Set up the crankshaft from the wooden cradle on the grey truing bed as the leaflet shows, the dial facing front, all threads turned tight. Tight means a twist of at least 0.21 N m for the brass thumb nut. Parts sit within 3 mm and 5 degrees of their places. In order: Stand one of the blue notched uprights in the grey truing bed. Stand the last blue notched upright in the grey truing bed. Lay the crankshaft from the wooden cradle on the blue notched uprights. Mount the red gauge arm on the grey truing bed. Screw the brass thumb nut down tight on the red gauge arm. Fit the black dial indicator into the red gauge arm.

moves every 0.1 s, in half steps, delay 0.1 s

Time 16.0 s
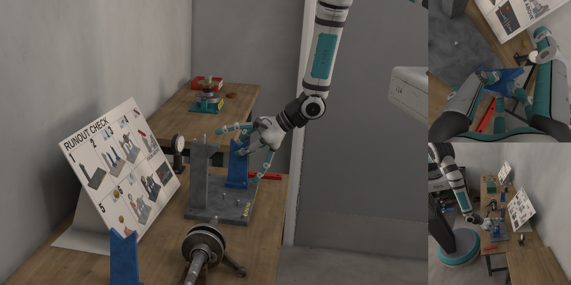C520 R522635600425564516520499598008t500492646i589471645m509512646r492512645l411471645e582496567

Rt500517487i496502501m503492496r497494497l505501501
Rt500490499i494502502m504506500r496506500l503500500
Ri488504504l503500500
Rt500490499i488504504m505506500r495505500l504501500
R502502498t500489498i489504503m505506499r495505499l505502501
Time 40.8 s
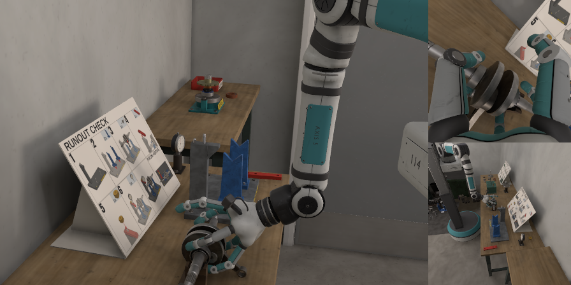C520 R494646495414550513530527592095t500447647i578475647m531543647r464549647l441481647e555515473

R498500498
hold
hold
Rt500511500m493490500r506492500l510504500
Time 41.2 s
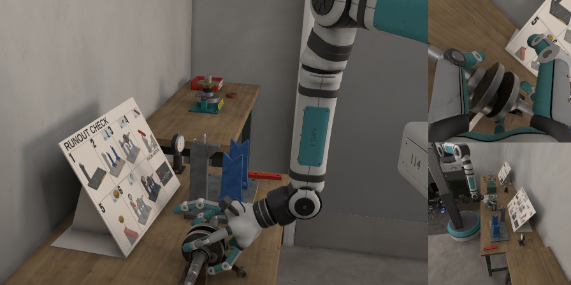C520 R493647495414550513530527592095t500447647i578475647m531543647r464549647l441481647e554516473

Rt500513503m496494503r509488500l515505500
Rt500513503m496494503l514505500
Rt500515501m496494502r508489499l515505498
R500494500500500500500t500518498m494492501r509487498l516506498
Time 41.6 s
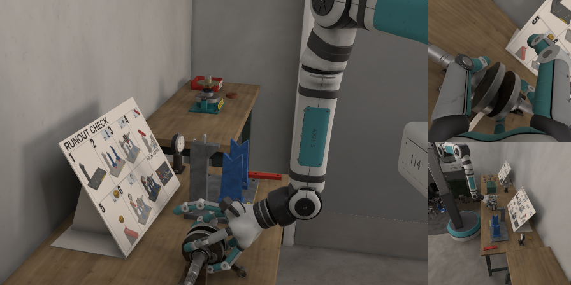C520 R494648495414550513530527592077t500460650i578475647m527537649r469544647l448482648e554516473

Rt500520497m494491500r508487498
Rt500521495m493491499l514506498
Rt500523493m493490498
Rt500527488m492489497r508484497l511505498
